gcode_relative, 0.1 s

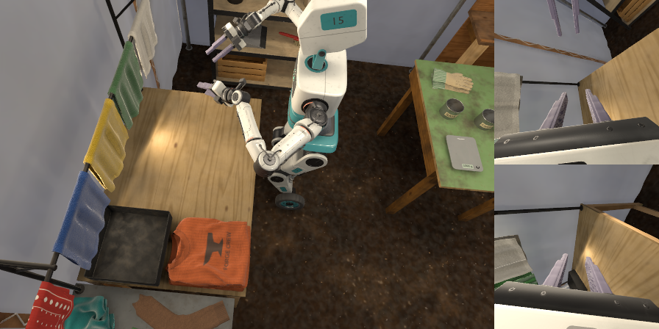R 554 -111 1096, 71 50 -50, -57 -1 -82, 44. L 552 97 1096, 72 -49 -49, -57 -1 -82, 46. Base. Camera 293 1076 2304, 1 -46 -89, -99 -13 6

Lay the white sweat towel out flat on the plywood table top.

T1 G91 G1 X2.9 Y3.0 Z0.3 A0.0 B-0.8 C0.0 S43.8
T2 G91 G1 X2.7 Y2.4 Z0.3 A0.0 B-0.8 C0.0 S45.8
